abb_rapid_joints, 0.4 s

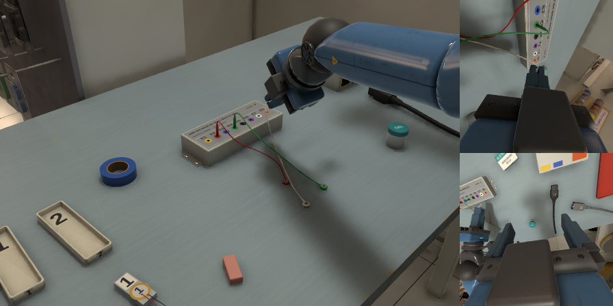R joints -10 29 85 0 -114 10, 585 -124 285, 0 0 -100, 0 -100 0, 94. L joints -10 2 77 7 -34 90, 579 111 97, 68 -19 -71, 72 -2 69, 4. Torso joints 831. Camera 21 612 486, 67 -48 -56, -58 -81 0
T_ROB_R: MoveAbsJ [-10.3,29.0,84.6,0.0,-113.5,10.2], vmax, fine, tool0;
T_ROB_R: g_MoveTo 94.0;
T_ROB_L: MoveAbsJ [-10.1,1.8,76.9,6.9,-34.2,90.2], vmax, fine, tool0;
T_ROB_L: g_MoveTo 3.7;
Set_torso [831.0];

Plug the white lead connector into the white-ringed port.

T_ROB_R: MoveAbsJ [-10.3,28.9,84.6,0.0,-113.5,10.2], vmax, fine, tool0;
T_ROB_L: MoveAbsJ [-13.2,5.7,75.0,-5.1,-40.9,71.2], vmax, fine, tool0;
T_ROB_L: g_MoveTo 0.3;
